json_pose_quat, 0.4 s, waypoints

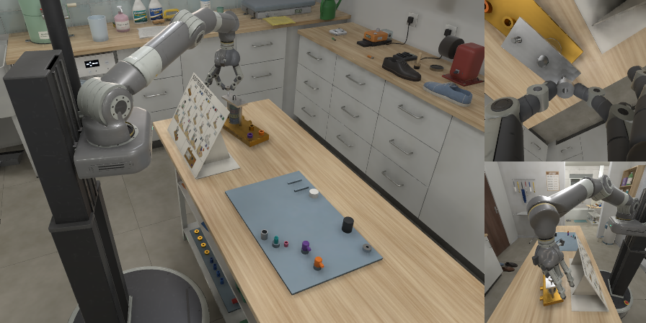R 486 620 198, -1 0 -100, -92 39 1, 20, tips 0 -23 175, 30 94 176, 0 20 177, -30 95 176. Base. Camera 268 -1061 936, 14 81 -57, 99 -17 0
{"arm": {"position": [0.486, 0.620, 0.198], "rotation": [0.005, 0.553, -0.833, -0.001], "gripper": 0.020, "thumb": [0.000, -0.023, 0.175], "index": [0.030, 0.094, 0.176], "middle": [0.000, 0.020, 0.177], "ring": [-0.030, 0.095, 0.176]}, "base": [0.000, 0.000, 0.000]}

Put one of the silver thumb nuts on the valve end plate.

{"arm": {"position": [0.487, 0.619, 0.194], "rotation": [0.005, 0.556, -0.831, -0.004], "gripper": 0.005, "thumb": [0.000, -0.010, 0.171], "index": [0.030, 0.094, 0.177], "middle": [0.000, 0.000, 0.169]}}
